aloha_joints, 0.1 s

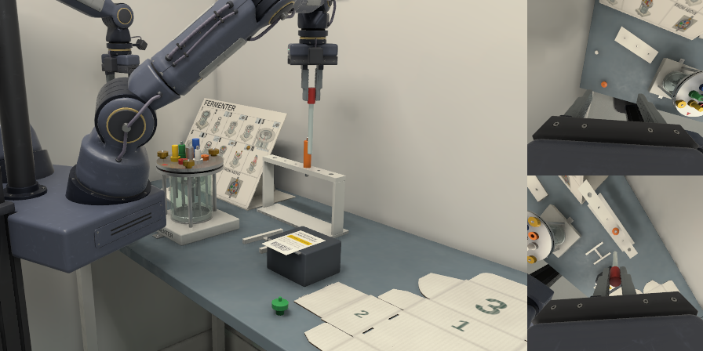R joints 46 34 58 73 -48 91 -28, 503 -381 1113, 0 0 -100, 59 -81 0, 18. L joints -18 23 -9 96 -18 66 10, 462 184 1072, 0 0 -100, -13 -99 0, 82. Torso joints 568. Base. Camera -710 -932 1290, 84 47 -27, 49 -87 0
[-0.306, 0.407, -0.154, 1.669, -0.316, 1.144, 0.172, 0.74, 0.802, 0.596, 1.010, 1.271, -0.845, 1.581, -0.482, 0.16, 0.568, 0.000, 0.000, 0.000]

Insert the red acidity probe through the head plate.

[-0.307, 0.406, -0.153, 1.667, -0.316, 1.147, 0.172, 0.74, 0.809, 0.507, 1.055, 1.429, -0.778, 1.544, -0.366, 0.00, 0.567, 0.000, 0.000, 0.000]
